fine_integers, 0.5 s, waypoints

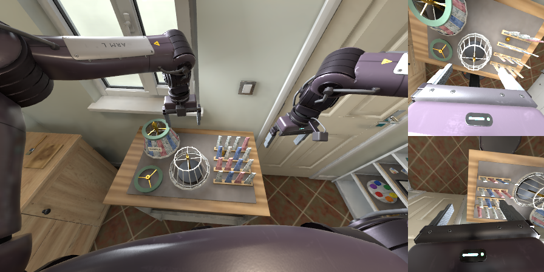R 401 -338 389, 0 0 -100, 0 100 0, 110. L 536 28 399, 0 0 -100, 0 -100 0, 110. Base. Camera 134 -11 807, 62 -7 -78, -11 -99 0
40079,-33839,38851,6,-31376,-33,11000,53593,2777,39880,-31391,-1,43,11000,0,0,0

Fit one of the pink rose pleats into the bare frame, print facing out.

35371,-36878,33127,2618,-31287,-75,7000,53427,10722,39965,-31304,-2058,31,11000,27,0,0
